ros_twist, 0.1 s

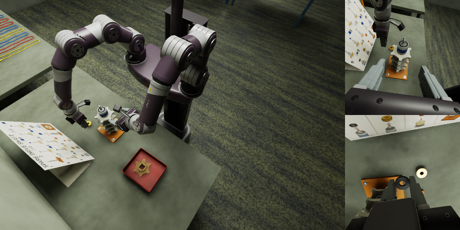R 496 -252 132, 1 0 -100, 6 -100 0, 30. L 395 0 334, -2 -82 -57, -100 2 0, 72. Base. Camera 585 408 1001, -45 -27 -85, -57 82 4

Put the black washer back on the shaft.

right_twist: {linear: {x: -0.065, y: 0.050, z: 0.216}, angular: {x: 0.00, y: 0.00, z: 0.00}}
right_gripper: {position: 0.000}
left_twist: {linear: {x: 0.000, y: 0.000, z: 0.000}, angular: {x: 0.00, y: 0.00, z: 0.00}}
left_gripper: {position: 0.072}
cmd_vel: {linear: {x: 0.000, y: 0.000}, angular: {z: 0.00}}
